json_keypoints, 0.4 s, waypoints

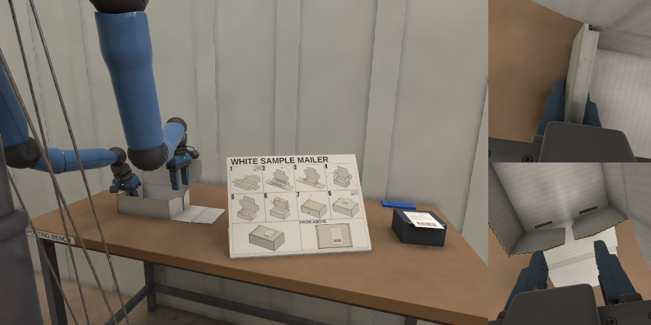R 495 -116 970, 5 0 -100, 98 -18 5, 53. L 529 121 870, 35 -2 -93, -6 -100 0, 14. Base. Camera -477 -611 1296, 95 23 -22, 24 -97 -1
{"right": {"points": [489.4, -116.5, 1090.3, 459.3, -109.5, 968.7, 531.6, -122.6, 972.2]}, "left": {"points": [486.0, 123.6, 982.7, 527.6, 104.5, 870.4, 529.7, 138.3, 870.5]}, "base": [0.0, 0.0, 0.000]}

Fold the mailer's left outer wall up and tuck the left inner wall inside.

{"right": {"points": [485.8, -135.9, 1103.0, 452.4, -109.3, 979.8, 542.5, -155.7, 987.3]}, "left": {"points": [482.8, 124.3, 972.4, 526.4, 105.7, 861.1, 528.5, 137.1, 861.1]}, "base": [0.2, 0.1, 0.001]}
